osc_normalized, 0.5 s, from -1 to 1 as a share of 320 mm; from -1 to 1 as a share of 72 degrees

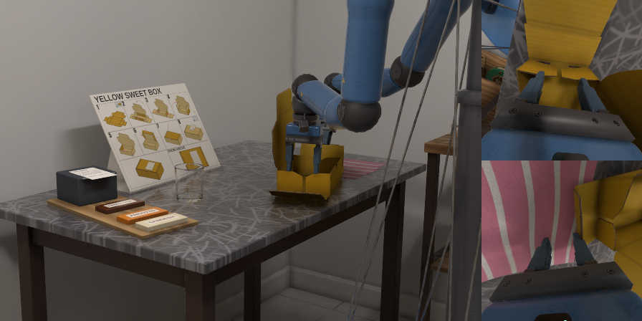R 560 -236 809, -8 35 -93, -47 81 34, 43. L 392 57 827, 2 1 -100, 88 47 2, 66. Base. Camera -894 1571 1271, 70 -69 -21, -70 -71 1

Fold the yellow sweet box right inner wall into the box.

[-0.074, 0.231, 0.091, 0.088, -0.044, -0.034, -0.24, 0.000, 0.000, 0.000, 0.000, 0.000, 0.000, -0.44, 0.000, 0.000, 0.001]
